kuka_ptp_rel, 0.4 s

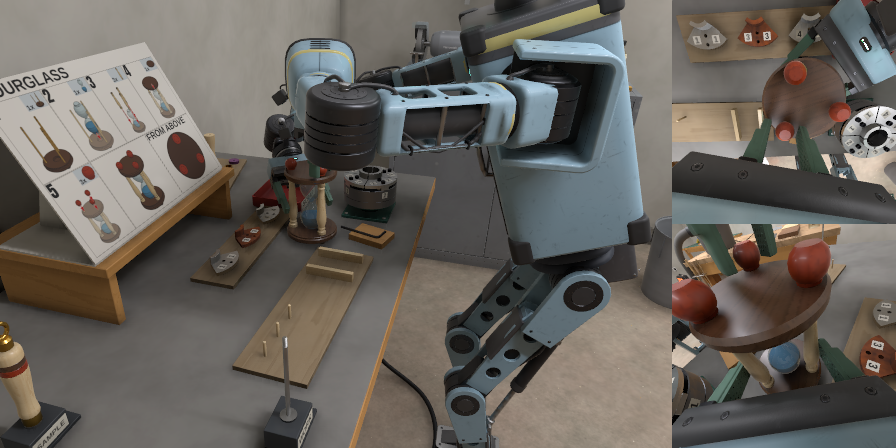R joints 89 8 -85 60 -46 70 -89, 457 105 71, -50 72 -48, 82 57 0, 88. L joints 111 40 -85 117 -87 94 -123, 416 148 173, 1 -1 -100, -36 -93 0, 35. Torso joints 459. Base. Camera 198 1089 559, 17 -87 -47, -98 -20 1

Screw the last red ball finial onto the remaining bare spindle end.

R: GRIP(80.7)
L: PTP_REL {A1 -0.14, A2 -0.10, A3 0.32, A4 -0.11, A5 0.05, A6 0.40, A7 47.51}
